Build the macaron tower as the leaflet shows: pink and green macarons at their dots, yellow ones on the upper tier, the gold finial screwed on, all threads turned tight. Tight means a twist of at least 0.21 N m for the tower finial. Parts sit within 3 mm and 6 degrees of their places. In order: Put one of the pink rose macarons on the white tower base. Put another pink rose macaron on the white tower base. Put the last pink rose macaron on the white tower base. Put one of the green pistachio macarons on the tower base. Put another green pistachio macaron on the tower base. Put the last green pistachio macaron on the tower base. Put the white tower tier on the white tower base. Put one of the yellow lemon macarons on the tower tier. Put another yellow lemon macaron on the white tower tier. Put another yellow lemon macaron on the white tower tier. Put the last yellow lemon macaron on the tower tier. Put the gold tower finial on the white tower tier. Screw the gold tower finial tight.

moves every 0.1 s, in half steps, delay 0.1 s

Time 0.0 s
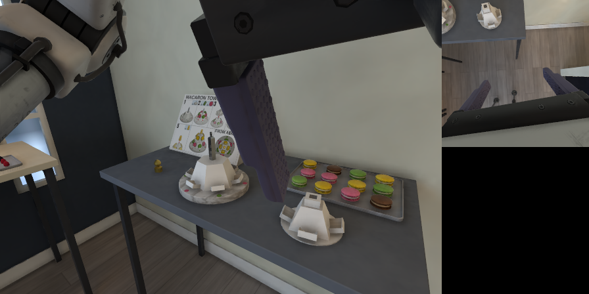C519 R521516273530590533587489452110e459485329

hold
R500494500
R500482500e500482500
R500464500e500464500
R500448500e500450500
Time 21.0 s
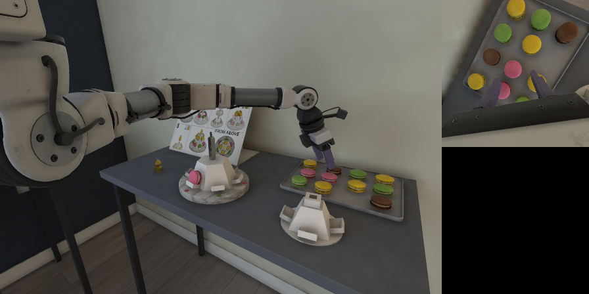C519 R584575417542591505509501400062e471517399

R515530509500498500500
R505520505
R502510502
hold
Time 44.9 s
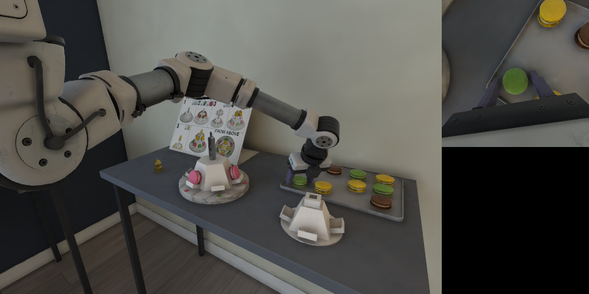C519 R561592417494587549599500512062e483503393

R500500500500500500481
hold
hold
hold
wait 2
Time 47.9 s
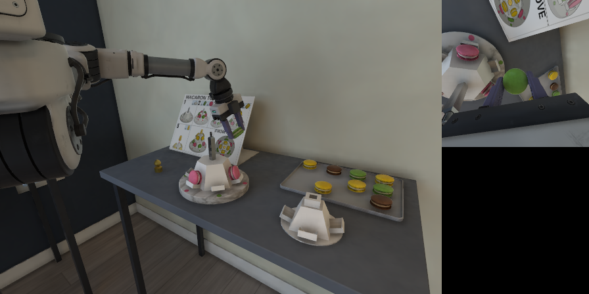C519 R511555444532594511570469564047e415493396

R406484502471478480500
R403490494469478482500
R404498482466480483500
R407506474466480483500
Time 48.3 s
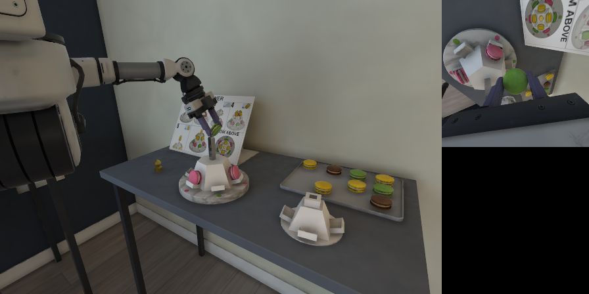C519 R492551444544590498555475580047e398499390

R413520463466480483500
R423534457466480485500
R442552452468482488500
R463566456472484489500
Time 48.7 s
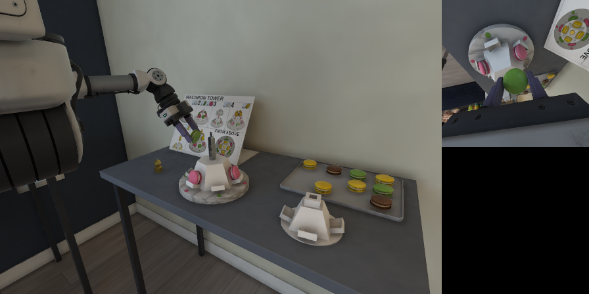C519 R475556436555582485541489591047e383507380

R486574467479490492500e477558481
R502570478487494495500
R510558488492498499500
R512544492
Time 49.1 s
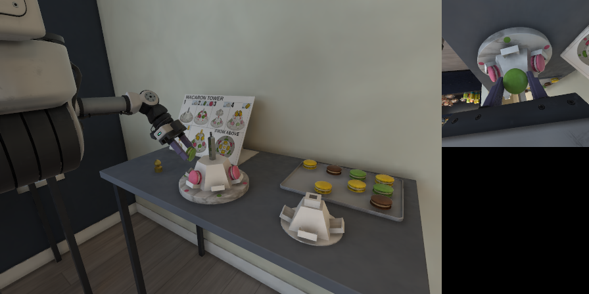C519 R473570430561577478535499594047e378518376

R507528497
R504518499
hold
hold
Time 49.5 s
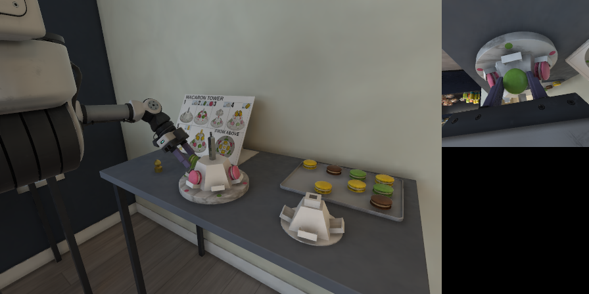C519 R474575429561576478534500594047e378521376

hold
R504504499
R508510500500498500500
R508520500
R502524500
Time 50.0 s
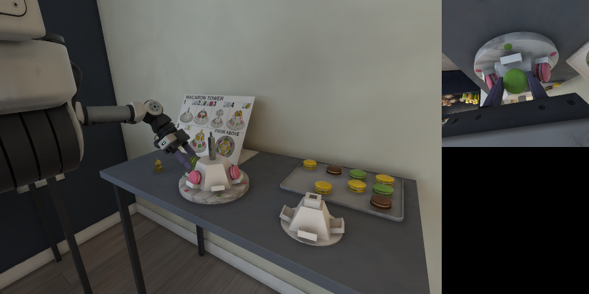C519 R475577429561576478534500594047e379521377

R498524502
R496520501
R498516502
R498510500
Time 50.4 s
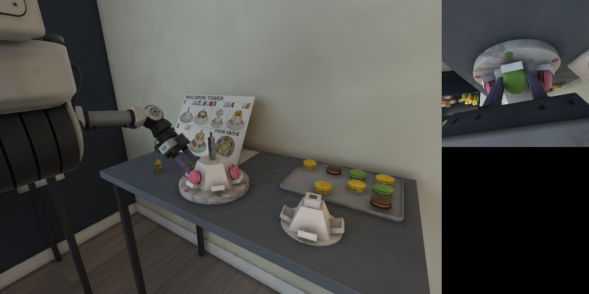C519 R475581430561576478534500594047e379523377

R500506500
hold
hold
R502502500498500500515
hold
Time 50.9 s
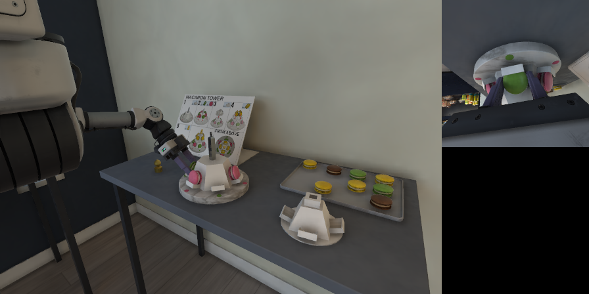C519 R474582430561576478534500594047e379524377

hold
hold
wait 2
R498498500
R496494501
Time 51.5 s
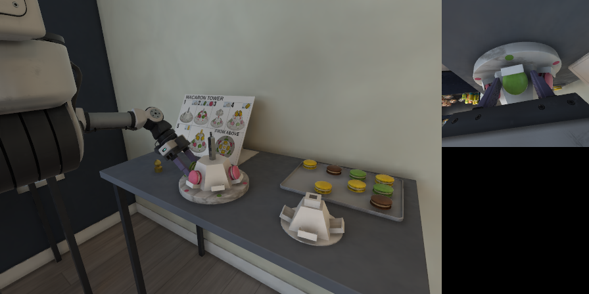C519 R475582430561576478534501594062e379524377

R489486504
R480474506
R471456511502500498500
R461436513502502498500
